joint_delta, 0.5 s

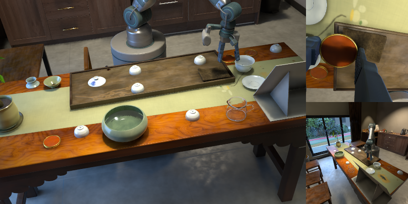R joints -20 33 90 -5 63 -131, 572 178 96, -6 -10 -99, -44 -89 12, 71. Torso joints 47. Base. Camera 1690 -800 977, -70 36 -61, 50 86 -6

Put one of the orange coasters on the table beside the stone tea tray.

R620531464494505495494
